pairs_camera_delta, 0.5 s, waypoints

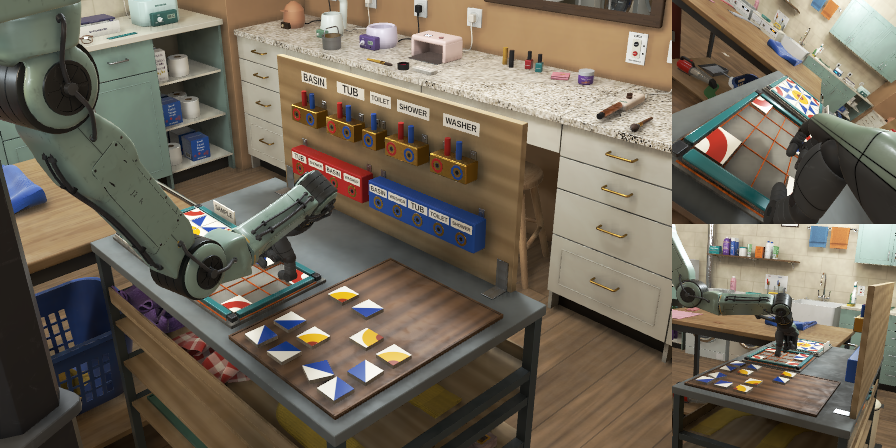R -135 108 1686, 1 89 46, -67 -33 66, 29, tips 22 23 129, 22 90 130, 8 52 89, -13 48 79. Base. Camera 893, -4 -89 -45

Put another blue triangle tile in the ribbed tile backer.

position x=+32 y=+59 z=-101 rotation rx=+0.2 ry=+0.3 rz=-0.7 grip=+1 index index_x=+0 index_y=+0 index_z=+0 middle middle_x=+0 middle_y=+0 middle_z=+0 ring ring_x=+0 ring_y=+0 ring_z=-1 | base forward=+0 left=+0 turn_left=+0.0
